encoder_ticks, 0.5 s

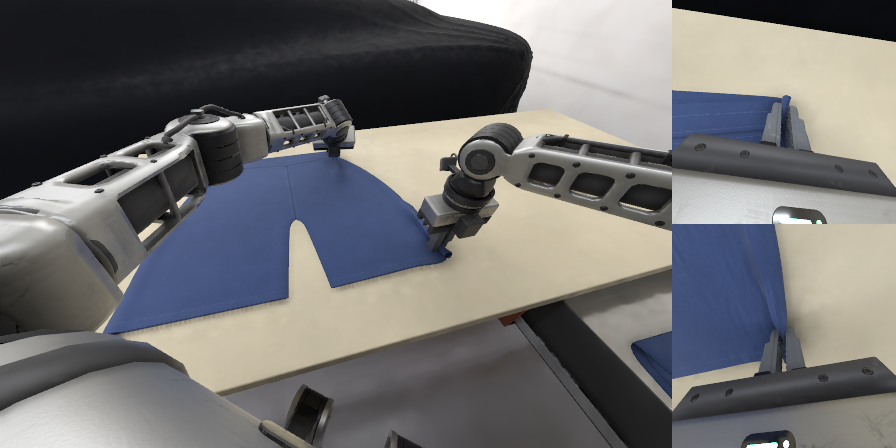R joints 90 20 -98 88 89 -80 32, 470 -38 205, 5 4 -100, 60 -80 0, 7. L joints 81 23 -90 43 50 -55 62, 728 303 208, 61 30 -73, 45 -89 1, 9. Torso joints 306. Base. Head 23 46. Camera 113 31 571, 64 27 -71, 39 -92 0
3077,2271,938,3050,3058,1141,2409,7,2966,2308,1027,2535,2613,1422,2751,9,306,0,0,2048,2309,2568

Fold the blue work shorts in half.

3104,2280,956,3066,3097,1127,2412,7,2981,2330,1032,2565,2620,1393,2743,4,308,0,0,2048,2308,2568
